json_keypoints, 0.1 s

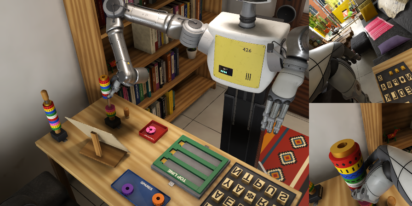R 361 -595 1020, 55 -45 -70, -66 -75 -4, 27, tips 13 19 134, 17 77 136, 7 48 68, -11 46 60. L 500 247 1339, 0 0 -100, -100 0 0, 104, tips 9 10 133, 25 -112 135, 6 -113 135, -11 -113 131. Base. Camera 1267 374 1990, -62 -46 -63, -55 83 -7
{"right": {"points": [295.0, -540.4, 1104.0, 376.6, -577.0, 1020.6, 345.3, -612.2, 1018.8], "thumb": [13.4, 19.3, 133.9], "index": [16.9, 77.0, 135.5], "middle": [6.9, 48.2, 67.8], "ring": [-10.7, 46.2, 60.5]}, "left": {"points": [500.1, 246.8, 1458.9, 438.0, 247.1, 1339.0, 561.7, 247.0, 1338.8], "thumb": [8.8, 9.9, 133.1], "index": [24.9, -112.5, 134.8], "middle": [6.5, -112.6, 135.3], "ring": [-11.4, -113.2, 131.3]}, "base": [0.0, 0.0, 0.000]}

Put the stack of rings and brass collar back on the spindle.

{"right": {"points": [295.0, -541.0, 1072.3, 371.2, -583.1, 988.2, 349.8, -607.1, 987.0], "thumb": [17.5, 48.4, 126.9], "index": [20.3, 48.8, 126.9], "middle": [6.9, 48.0, 68.0], "ring": [-10.7, 45.4, 61.0]}, "left": {"points": [499.9, 246.5, 1459.1, 437.7, 246.8, 1339.2, 561.4, 246.8, 1338.9]}, "base": [-0.1, 0.0, 0.000]}
